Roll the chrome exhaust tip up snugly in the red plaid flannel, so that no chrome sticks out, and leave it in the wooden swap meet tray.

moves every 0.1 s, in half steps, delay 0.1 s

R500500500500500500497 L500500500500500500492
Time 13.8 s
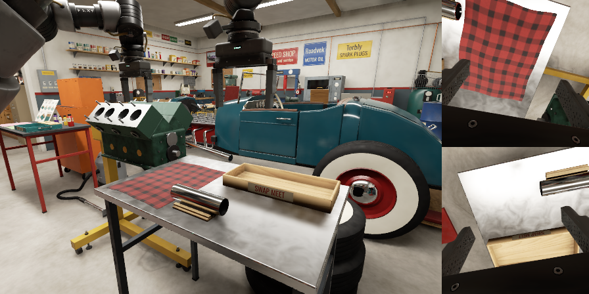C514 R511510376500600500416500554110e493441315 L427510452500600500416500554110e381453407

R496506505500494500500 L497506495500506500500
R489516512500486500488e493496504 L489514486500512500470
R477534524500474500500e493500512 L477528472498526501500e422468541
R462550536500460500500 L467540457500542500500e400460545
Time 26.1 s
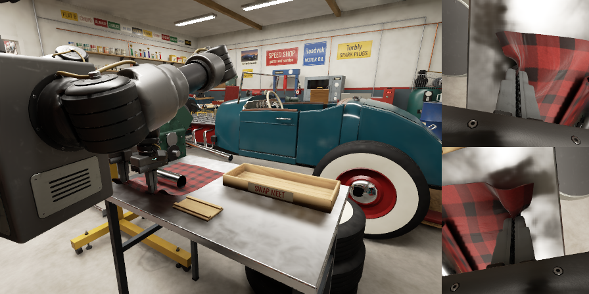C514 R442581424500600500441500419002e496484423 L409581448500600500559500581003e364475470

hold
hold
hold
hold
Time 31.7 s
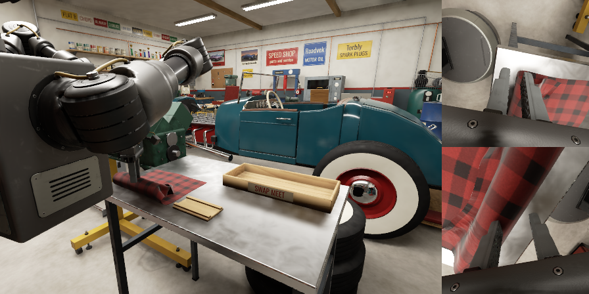C514 R425576436500600500511500401035e479478427 L382557458500600500559500581016e328456465

R545506562
R553508570
R554504573
R553506570
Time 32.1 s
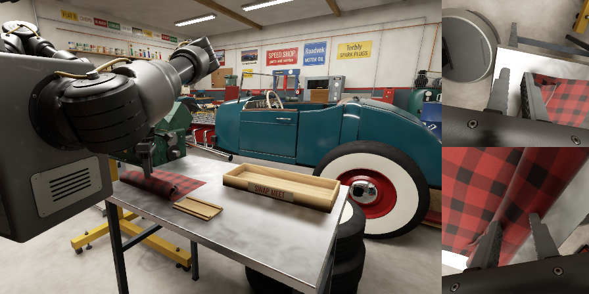C514 R434575450499600499511499401036e485479426 L382557457500600500559500581016e328456465

R549510565
R543514556
R534516543e499506503
R522510528
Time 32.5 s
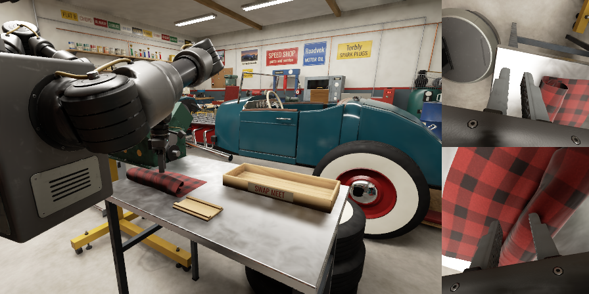C514 R443576461499600499511499401035e486480426 L382557458500600500559500581016e328456465

R509492513
R500474500
R490474485
R477488468502500499500
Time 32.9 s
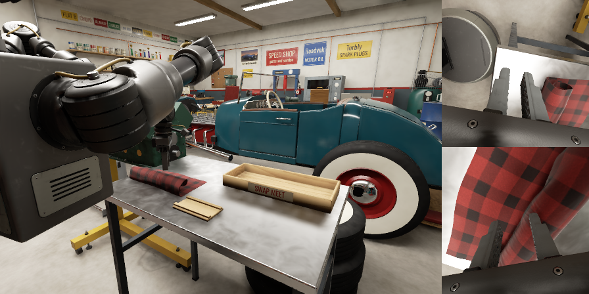C514 R443573462499600499511500401035e486478425 L382557458500600500559500581016e328456465

R463496450
R454498436
R459498443
R469498458
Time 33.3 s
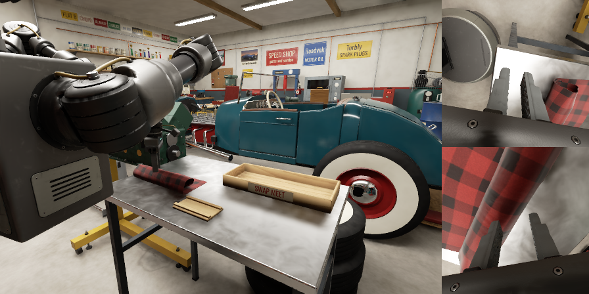C514 R435573451500600500511500401035e485477425 L382557458500600500559500581016e328456465

R485500478
R495500491
hold
hold
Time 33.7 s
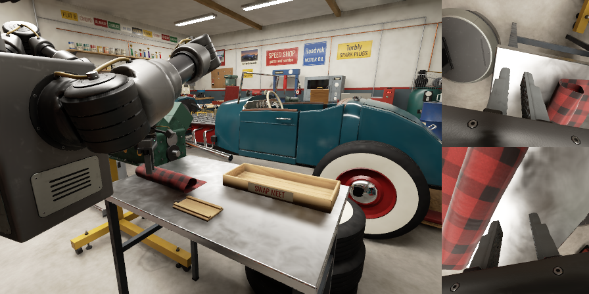C514 R433573448500600500511500401035e484477425 L382557458500600500559500581016e328456465

hold
hold
hold
hold
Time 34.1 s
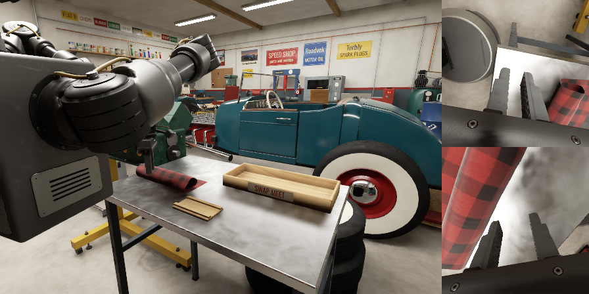C514 R433573448500600500511500401035e484477425 L382557458500600500559500581016e328456465

hold
hold
hold
hold
R509500513
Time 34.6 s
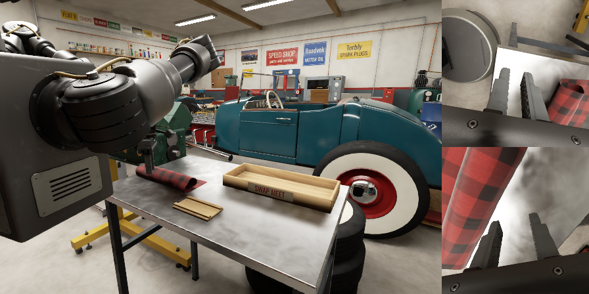C514 R433573448500600500511500401035e484477425 L382557458500600500559500581016e328456465

R519500527
R526502535e506500498
R526504533e506500498
R517512521e501506502
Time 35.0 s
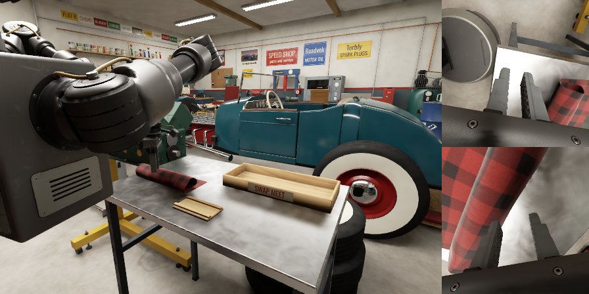C514 R438573454500600500511500401035e485477425 L382557458500600500559500581016e328456465

R509520512
R518518523
R532508543
R545506562
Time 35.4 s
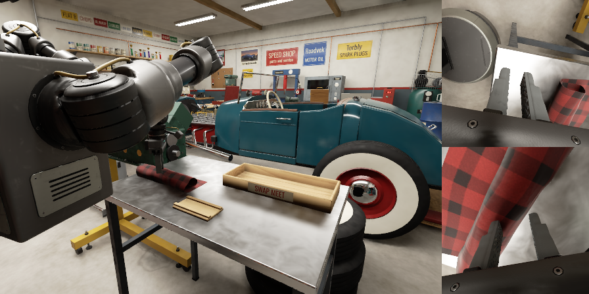C514 R441575459500600500511500401035e486479425 L382557457500600500559500581016e328456465

R553508570
R554506573
R553508572
R549512565
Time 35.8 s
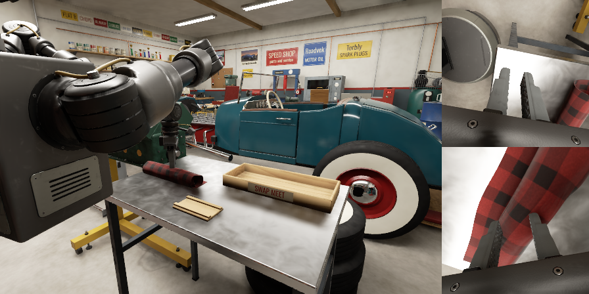C514 R452575473500600500511500401035e485482426 L382557457500600500559500581016e328456465

R539512556
R528514540
R520508529
R509490513
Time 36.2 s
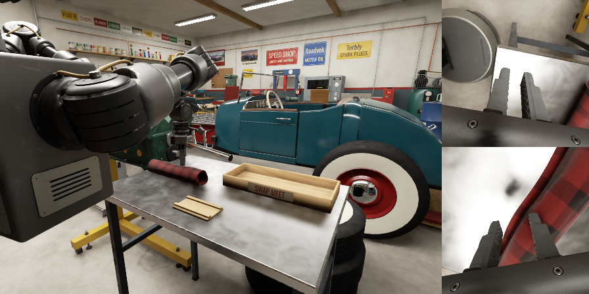C514 R458577483500600499511499401035e481485428 L382557458500600500559500581016e328456465

R500474500e494476496
R489474483
R477486468
R463496450
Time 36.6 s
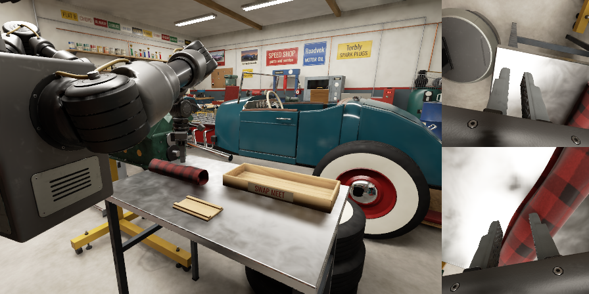C514 R456573480500600500511500401035e482481427 L382557458500600500559500581016e328456465

R455498438
R459500443
R471500458
R485500478
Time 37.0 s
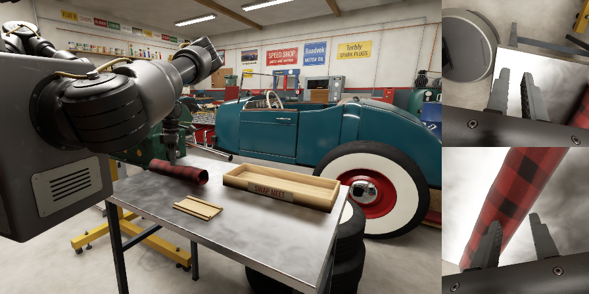C514 R448573469500600500511500401035e486479425 L382557458500600500559500581016e328456465

R495500491
hold
hold
hold
R501500502500508500505
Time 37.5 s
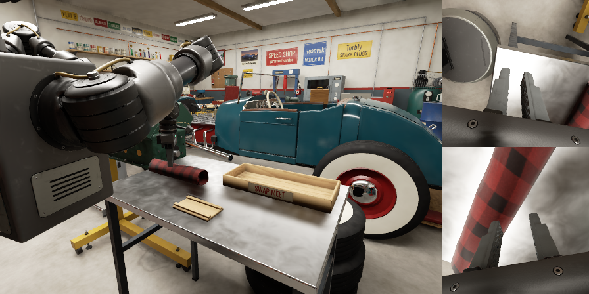C514 R448573468500600500511500401035e486479425 L382557458500600500559500581016e328456465

R504500505500518500513
R505502509500526500500
R508502510500532500508
R508502510500536500500
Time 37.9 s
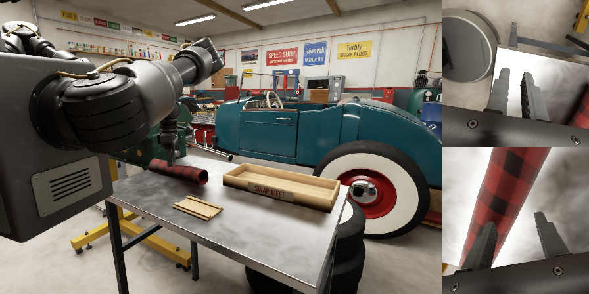C514 R448573469500600500497500400055e486481426 L382557458500600500559500581016e328456465

R508500510500538500509
R508502510500536500500
R508502510500536500508e497506503
R506502510500536500500e498502501
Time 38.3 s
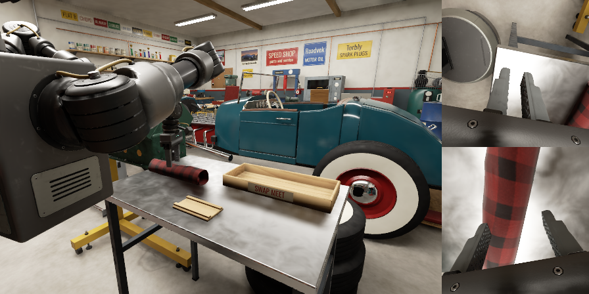C514 R450573471500600500471500404072e487483426 L382557458500600500559500581016e328456465

R506502510500536500508
R508508510500536500500
R508518510500534500500
R505538507500522500500
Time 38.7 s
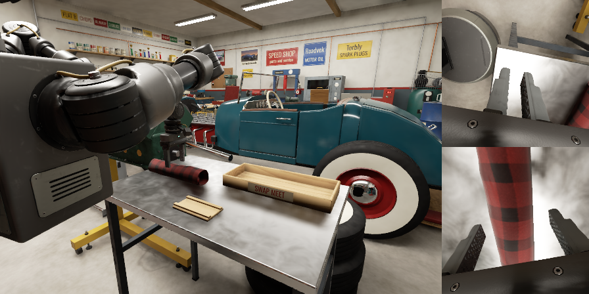C514 R452575473500600500447500415082e487485427 L382557458500600500559500581016e328456465

R501556502500508500497
R500554500
R500540500500500500460
R500520500500500500460
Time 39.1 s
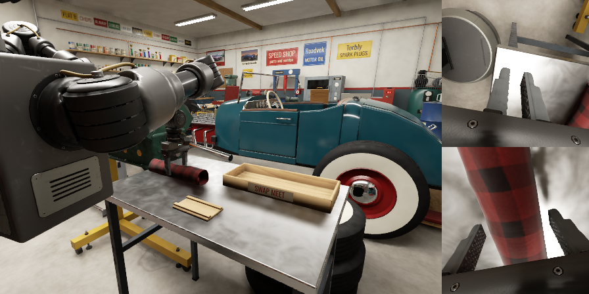C514 R452584474500600500442500419072e486493428 L382557458500600500559500581016e328456465

R500506500500500500460
R500502500500500500490
R500498500500500500490
R500484500500500500490
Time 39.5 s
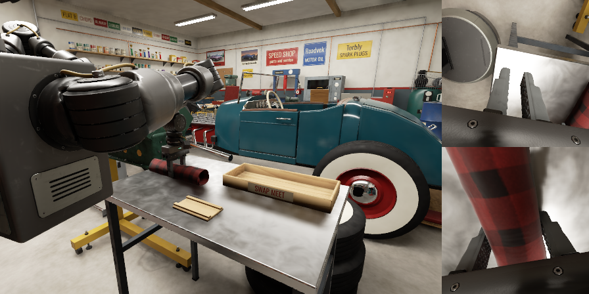C514 R452586474500600500441500419057e486493429 L382557458500600500559500581016e328456465

R500462500
R500428500
R502400499e498430484
R513386495e496406474
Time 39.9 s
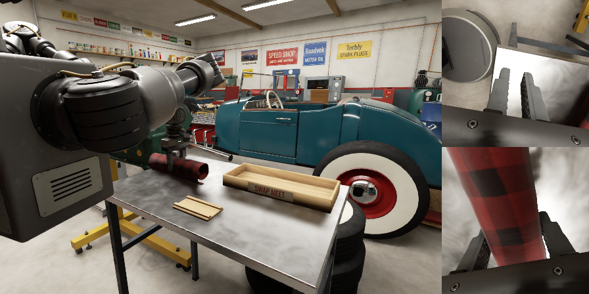C514 R452573474500600500441500419056e487485427 L382557458500600500559500581016e328456465

R529392491e506408466
R566424483
R602460476
R626488471500498500500
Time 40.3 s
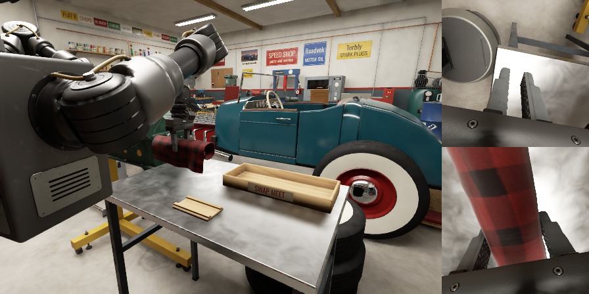C514 R465557471500600500441500419056e494471419 L381557458500600500559500581016e328456465

R628498470
R625500469e573496450
R623498469e566494449
R623498469e559498452
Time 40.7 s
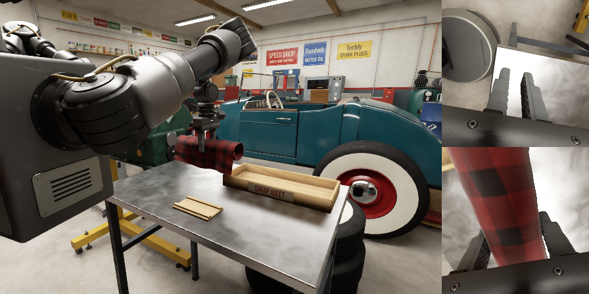C514 R491557465499600500442500418056e510471408 L382557458500600500559500581016e328456465

R625500469e555502453
R629500467499498498500e553510454
R625498469e546510459
R625498469e539510463
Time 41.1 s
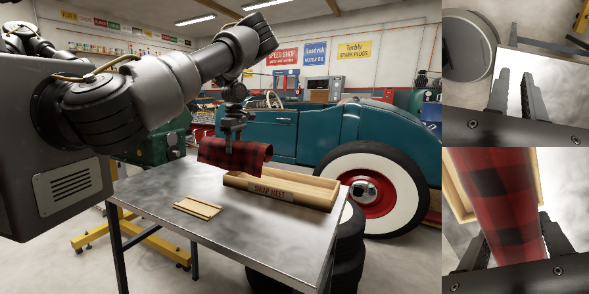C514 R517558458500600500443499418056e521472398 L382557458500600500559500581016e328456465

R623498470e531508469
R625498469e523508476
R622502472e518512485
R602522476
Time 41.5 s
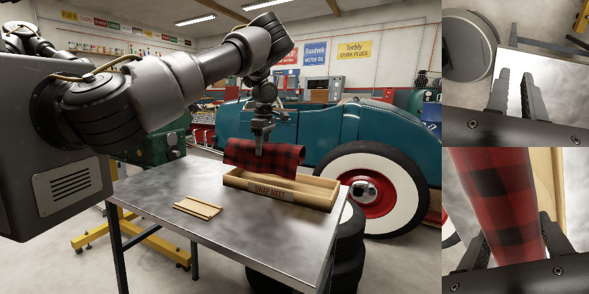C514 R543558452500600500443500418056e527475393 L382557458500600500559500581016e328456465

R578542481500498500500
R543550490e516546502
R514542497e513540501
R498524501e508526499
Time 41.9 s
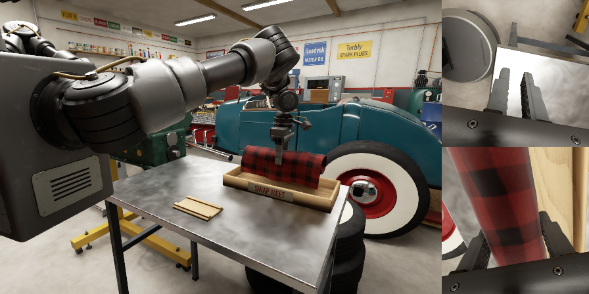C514 R554568449499600500444499417056e530483394 L382557458500600500559500581016e328456465

hold
R497498499
hold
hold
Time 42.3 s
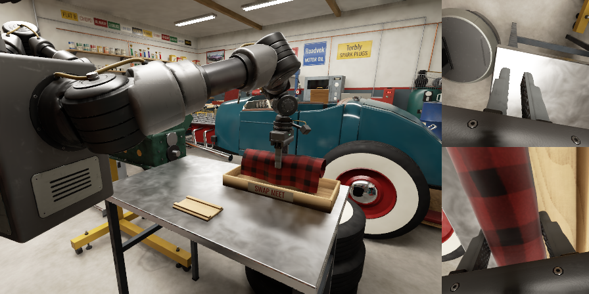C514 R554569449500600500444500417056e530484394 L382557458500600500559500581016e328456465

hold
hold
hold
hold
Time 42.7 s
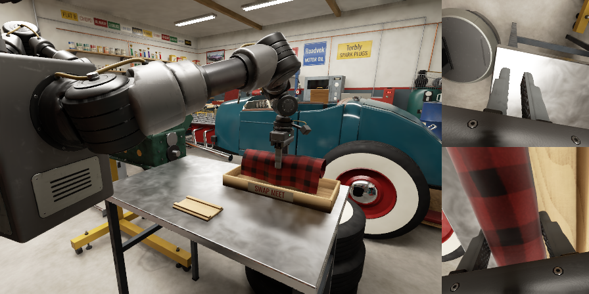C514 R554569449500600500444500417056e530484394 L382557458500600500559500581016e328456465

R500496500
hold
hold
hold
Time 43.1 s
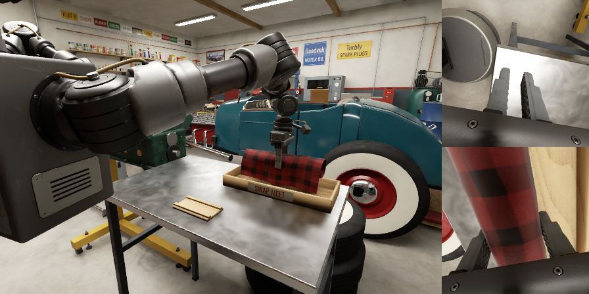C514 R554569450500600500444500417056e530484394 L382557458500600500559500581016e328456465

hold
hold
hold
hold
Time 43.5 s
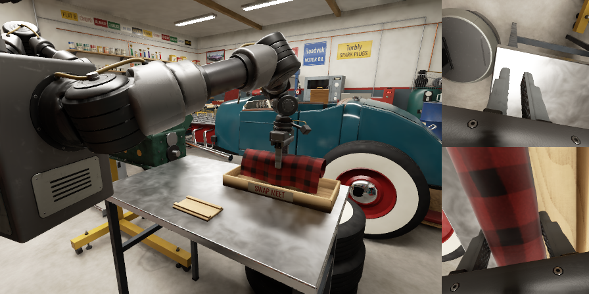C514 R554569450500600500444500417056e530484394 L382557458500600500559500581016e328456465

hold
hold
hold
hold
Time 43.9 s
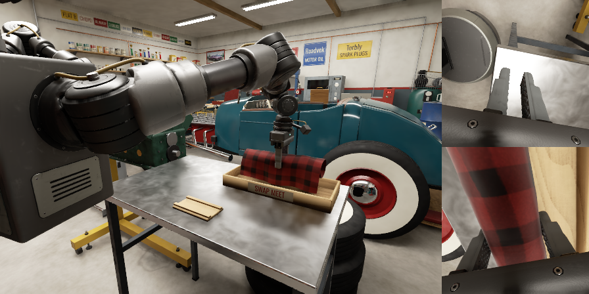C514 R554569450500600500444500417056e530484394 L382557458500600500559500581016e328456465

hold
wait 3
R491506487
R482516475
R480530469
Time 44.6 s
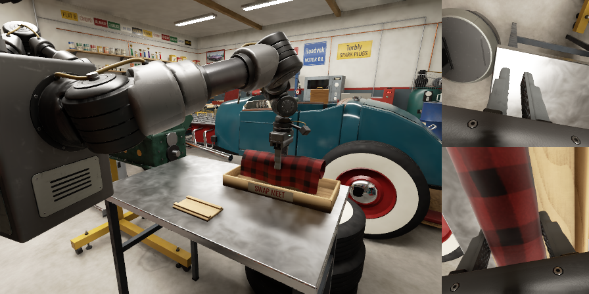C514 R552571447500600500444500417056e533485391 L382557458500600500559500581016e328456465

R480542469
R484552474
R486554482
R491540488
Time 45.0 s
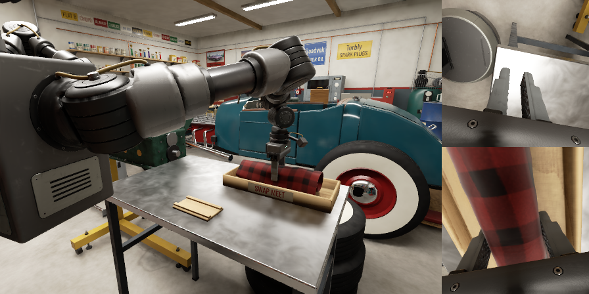C514 R549581442500600500444499417056e537490386 L382557458500600500559500581016e328456465

R493520494e509524495
R497506497e505514496
hold
hold
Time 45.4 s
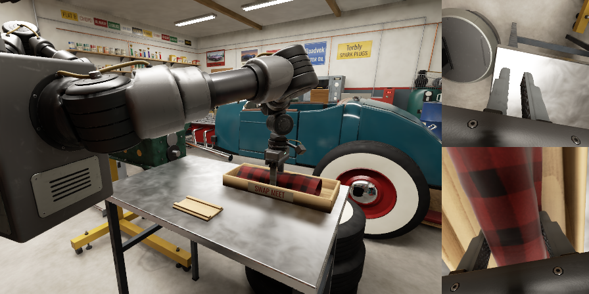C514 R548583441500600500444500417056e538492385 L382557458500600500559500581016e328456465

hold
R499504498500500500519
R499502498
hold
R500494500
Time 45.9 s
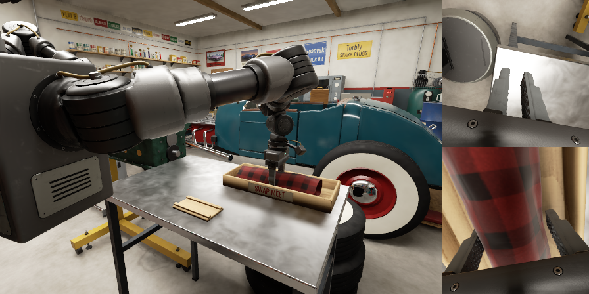C514 R548584441500600500444500417075e538493384 L382557458500600500559500581016e328456465

R500482500
R500464500
R499438498
R495412498
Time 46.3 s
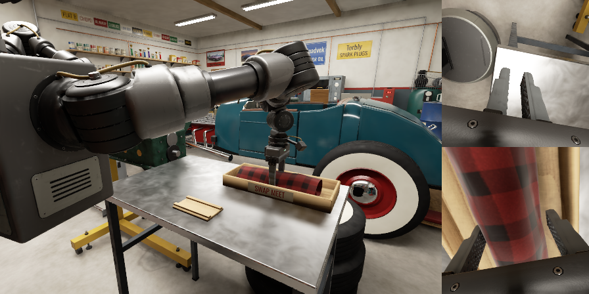C514 R548577441500600500444500417075e538489383 L382557458500600500559500581016e328456465

R481402490
R464406480e490428474
R452414471e490428468
R447424469e489432466
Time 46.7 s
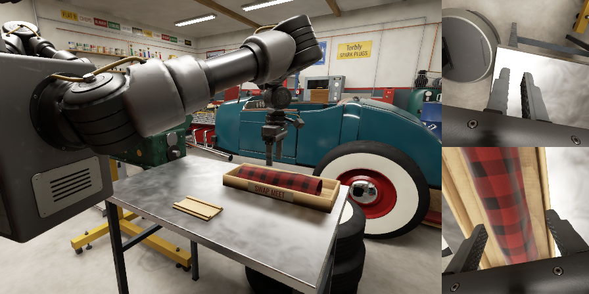C514 R542557438500600500444500417075e537475378 L382557458500600500559500581016e328456465

R458446473e492452473
R472464483
R486484491
hold
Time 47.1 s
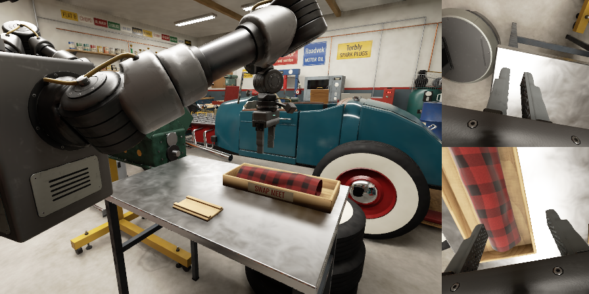C514 R535549434500600500444500417075e535468373 L382557458500600500559500581016e328456465

hold
hold
R503506503500492500497
R508514505500482500486
R519530510500466500500
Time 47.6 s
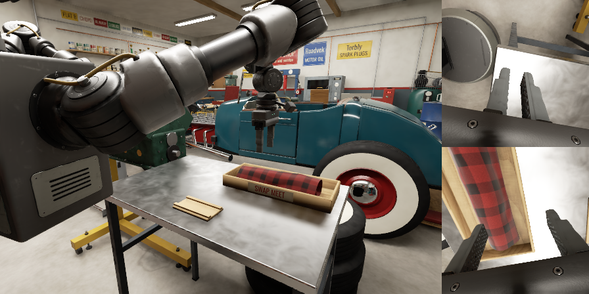C514 R536550434500600500447500415073e536469374 L382557458500600500559500581016e328456465

R525540516500452500482
R531550518500442500500
R535554519500436500489
R535556519500436500500
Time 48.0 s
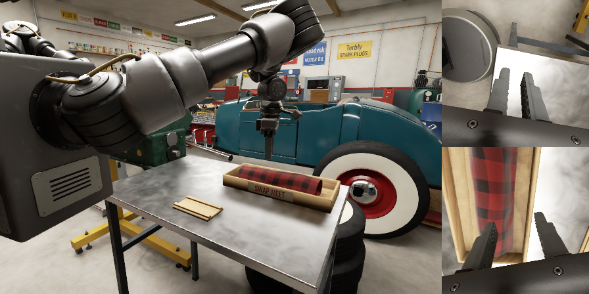C514 R541559437499600500480500402041e535474379 L382557458500600500559500581016e328456465

R531552518502444499500e502536523
R520544514502466499500e506540517
R510536509501484497500e508538510
R504532505
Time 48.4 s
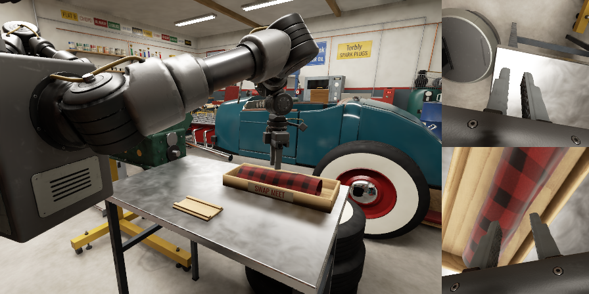C514 R546569440499600500513500401037e536481383 L382557458500600500559500581016e328456465

R505528507500500500500
R515518522
R529506542
R539502558500500500497
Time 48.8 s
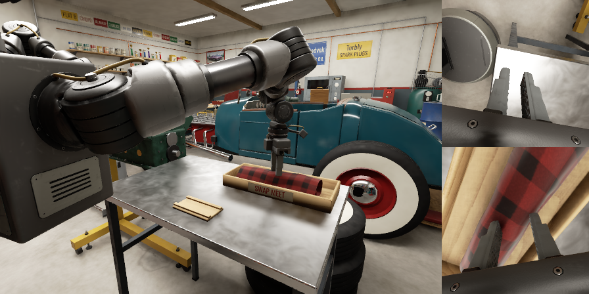C514 R549573444500600500514500401037e534485388 L382557457500600500559500581016e328456465

R544504564
R535504551
R521502533e469528546
R509490512e488510518
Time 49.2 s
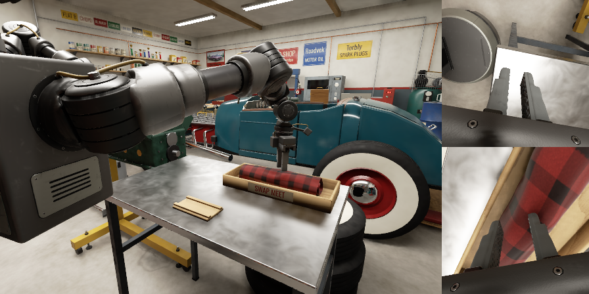C514 R556573455500600499514499401034e525491403 L382557458500600500559500581016e328456465

R502478499502500499509
R496460495
R491450488500500500523
R482436475
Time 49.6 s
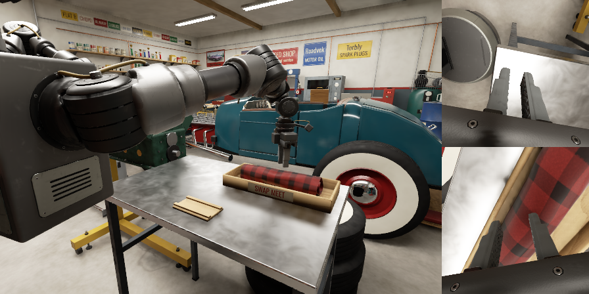C514 R556568455500600500514500401049e525486401 L382557458500600500559500581016e328456465

R472428460500500500513
R463428443
R458436437500500500506e528438418
R464452445e515448434
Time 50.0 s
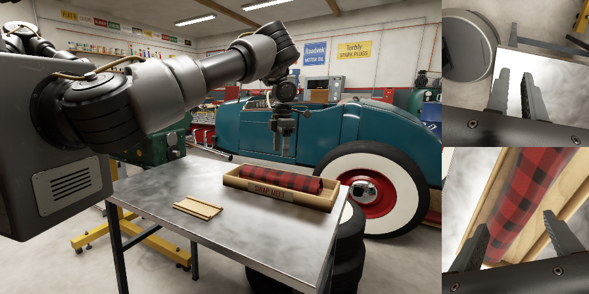C514 R550554446500600501514501401075e532474386 L382557458500600500559500581016e328456465

R472466460e511468455
R483482479
hold
R499502498
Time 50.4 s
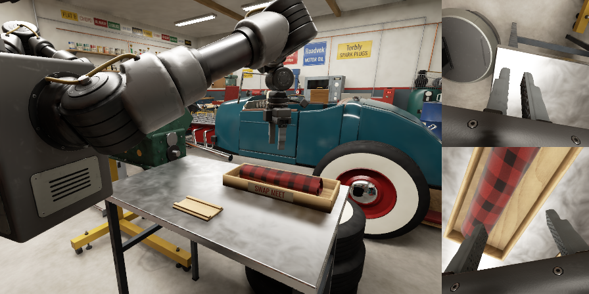C514 R546548439500600500514500401075e533470379 L382557458500600500559500581016e328456465

hold
hold
hold
hold
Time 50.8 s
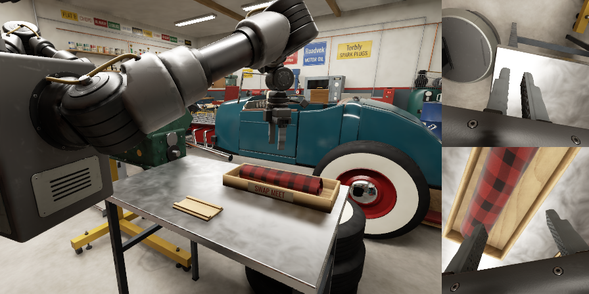C514 R546548439500600500514500401075e533470379 L382557458500600500559500581016e328456465

hold
hold
hold
hold
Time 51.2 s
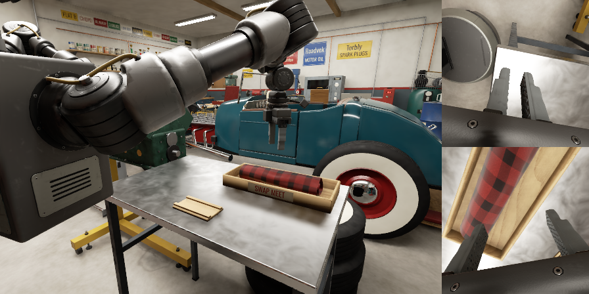C514 R546548439500600500514500401075e533470379 L382557458500600500559500581016e328456465

hold
hold
hold
hold
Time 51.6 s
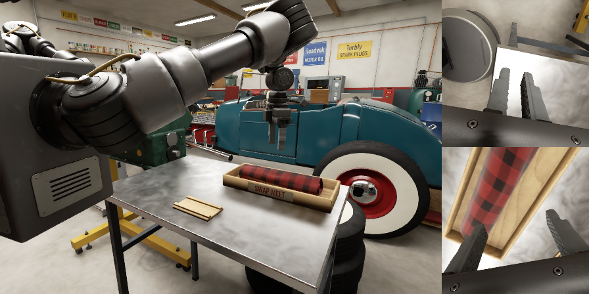C514 R546548439500600500514500401075e533470379 L382557458500600500559500581016e328456465

done
